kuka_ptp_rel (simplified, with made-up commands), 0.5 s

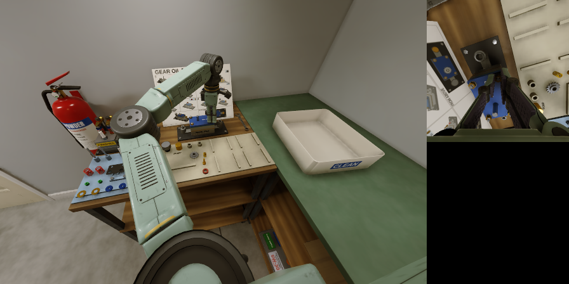R joints -20 102 83 73 81 100 57, 803 -182 98, 0 -1 -100, -93 37 0, 11. Torso joints 599. Camera 234 -23 511, 68 -20 -70, -28 -96 0

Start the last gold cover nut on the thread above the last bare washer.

PTP_REL {A1 0.53, A2 -1.30, A3 -1.61, A4 -0.54, A5 1.71, A6 1.40, A7 57.20}
GRIP(6.5)
